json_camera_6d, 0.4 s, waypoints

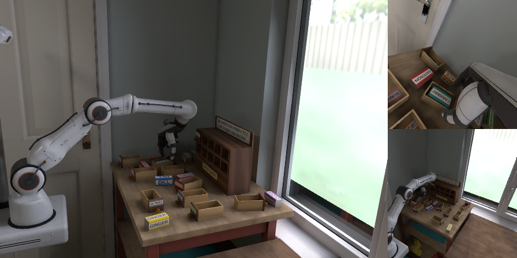R -138 135 1615, -3 98 22, -63 -19 75, 37, tips 21 26 176, 21 106 178, 9 63 98, -14 58 86, -31 57 78. Base. Camera 600, 3 -97 -25
{"arm": {"position": [-0.138, 0.135, 1.615], "rotation": [-0.776, 0.112, -0.621, -0.630, -0.189, 0.753], "gripper": 0.037, "thumb": [0.021, 0.026, 0.176], "index": [0.021, 0.106, 0.178], "middle": [0.009, 0.063, 0.098], "ring": [-0.014, 0.058, 0.086], "little": [-0.031, 0.057, 0.078]}, "base": [0.000, 0.000, 0.000]}

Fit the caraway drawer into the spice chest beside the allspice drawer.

{"arm": {"position": [-0.133, 0.151, 1.626], "rotation": [-0.764, 0.051, -0.643, -0.645, -0.094, 0.759], "gripper": 0.038, "thumb": [0.021, 0.025, 0.176], "index": [0.021, 0.108, 0.178], "middle": [0.009, 0.062, 0.105], "ring": [-0.014, 0.056, 0.092], "little": [-0.030, 0.056, 0.084]}, "base": [0.000, 0.000, 0.000]}
